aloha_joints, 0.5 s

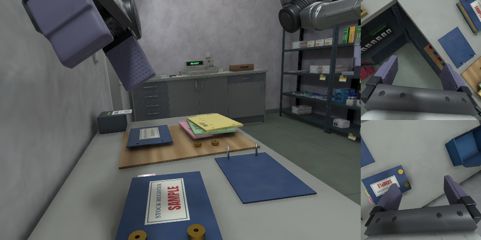R joints 11 -3 14 93 20 -82 97, 530 -248 1125, 43 33 -84, 87 -40 29, 94. L joints -6 28 -7 99 52 -61 130, 427 280 1087, 39 -46 -80, -80 -60 -4, 94. Torso joints 734. Base. Camera 749 -249 1119, -94 25 -25, 28 96 -7
[-0.101, 0.487, -0.128, 1.733, 0.909, -1.071, 2.274, 1.00, 0.191, -0.048, 0.251, 1.617, 0.352, -1.426, 1.687, 1.00, 0.734, 0.000, 0.000, 0.000]

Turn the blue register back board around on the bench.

[-0.101, 0.488, -0.125, 1.741, 0.908, -1.078, 2.279, 1.00, 0.192, -0.048, 0.250, 1.625, 0.351, -1.435, 1.691, 1.00, 0.700, 0.000, 0.000, 0.000]
